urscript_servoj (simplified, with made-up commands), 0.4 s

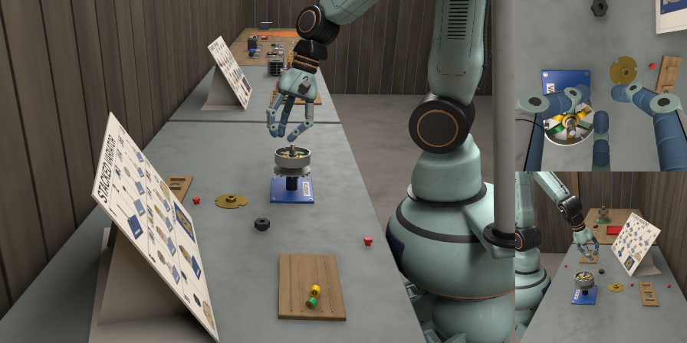R joints 26 -16 136 32 42 -23, 300 -69 181, 29 17 -94, 88 -44 19, 28, tips 0 -22 146, 19 10 146, -19 11 146. Torso joints 192. Base. Camera 306 1012 512, 5 -93 -37, -100 -5 0
servoj([0.4575, -0.2725, 2.3811, 0.5557, 0.7417, -0.3972])
rq_move(205)
set_thumb([0.000, -0.022, 0.146])
set_index([0.019, 0.010, 0.146])
set_middle([-0.019, 0.011, 0.146])
set_torso([0.192])
set_base([0.000, 0.000, 0.0000])

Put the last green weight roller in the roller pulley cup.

servoj([-0.0326, -0.2955, 2.4078, 0.2063, 0.6261, 0.0814])
set_middle([-0.020, 0.011, 0.146])
